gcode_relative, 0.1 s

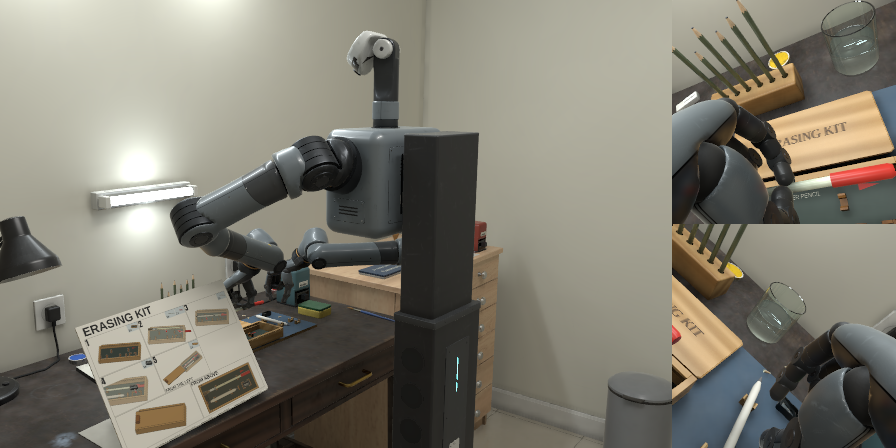R 505 -78 93, 9 4 -99, 97 22 10, 13, tips 16 26 124, 25 67 125, 6 44 75, -13 40 67. L 471 98 103, -9 -16 -98, -92 -37 14, 0, tips 17 -37 108, 24 -52 110, 6 -45 63, -14 -43 56. Base. Camera -901 1301 696, 64 -75 -19, -76 -65 0

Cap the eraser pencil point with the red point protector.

T1 G91 G1 X3.4 Y0.6 Z-1.4 A0.0 B1.9 C5.6 S13.0
